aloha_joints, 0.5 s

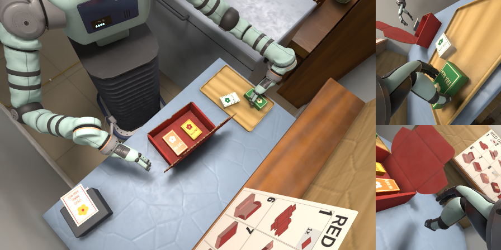R joints 29 35 -18 114 53 -68 29, 542 -141 136, 32 19 -93, 80 48 37, 51, tips 12 7 104, 18 72 105, 3 72 105. L joints 32 46 4 61 112 -105 -65, 517 441 29, 20 3 -98, -17 99 0, 50, tips 13 -8 104, 18 -70 105, 3 -71 105. Torso joints 229. Base. Camera 722 -144 903, -26 26 -93, 52 85 9
[0.551, 0.810, 0.078, 1.067, 1.950, -1.824, -1.141, 0.62, 0.013, -0.008, 0.104, 0.018, -0.070, 0.105, 0.003, -0.071, 0.105, 0.509, 0.603, -0.322, 1.988, 0.927, -1.195, 0.502, 0.64, 0.012, 0.007, 0.104, 0.018, 0.072, 0.105, 0.003, 0.072, 0.105, 0.229, 0.000, 0.000, 0.000]

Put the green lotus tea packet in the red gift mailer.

[0.499, 0.863, 0.066, 1.325, 2.019, -1.854, -0.910, 0.44, 0.014, -0.022, 0.103, 0.018, -0.061, 0.105, 0.003, -0.066, 0.104, 0.509, 0.604, -0.322, 1.988, 0.927, -1.194, 0.501, 0.65, 0.012, 0.007, 0.104, 0.018, 0.072, 0.105, 0.003, 0.072, 0.105, 0.229, 0.000, 0.000, 0.000]
